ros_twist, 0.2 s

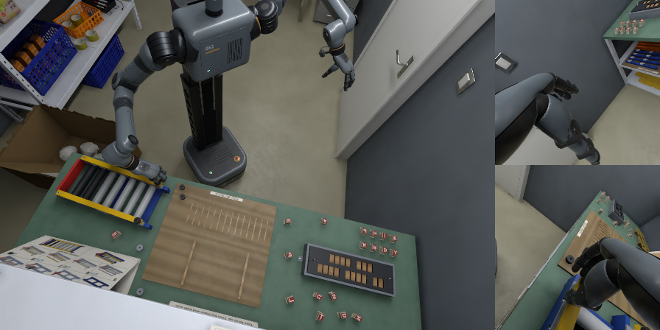R 319 -461 107, 0 0 -100, 71 71 0, 34, tips 17 22 124, 26 72 124, 6 74 125, -13 41 66. L 399 443 324, 0 0 -100, -90 -43 0, 96, tips 17 13 122, 29 -106 123, 6 -107 125, -18 -107 121. Base. Camera 855 -434 1178, -32 30 -90, 54 84 9

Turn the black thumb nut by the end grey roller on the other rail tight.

right_twist: {linear: {x: 0.054, y: -0.039, z: 0.000}, angular: {x: 0.00, y: 0.00, z: 0.00}}
right_gripper: {position: 0.033}
right_thumb: {thumb_x: 0.000, thumb_y: 0.000, thumb_z: 0.000}
right_index: {index_x: 0.000, index_y: 0.000, index_z: 0.000}
right_middle: {middle_x: 0.000, middle_y: 0.000, middle_z: 0.000}
right_ring: {ring_x: 0.000, ring_y: 0.000, ring_z: 0.000}
left_twist: {linear: {x: 0.000, y: 0.000, z: 0.000}, angular: {x: 0.00, y: 0.00, z: 0.00}}
left_gripper: {position: 0.096}
left_thumb: {thumb_x: 0.000, thumb_y: 0.000, thumb_z: 0.000}
left_index: {index_x: 0.000, index_y: 0.000, index_z: 0.000}
left_middle: {middle_x: 0.000, middle_y: 0.000, middle_z: 0.000}
left_ring: {ring_x: 0.000, ring_y: 0.000, ring_z: 0.000}
cmd_vel: {linear: {x: 0.000, y: 0.000}, angular: {z: 0.00}}
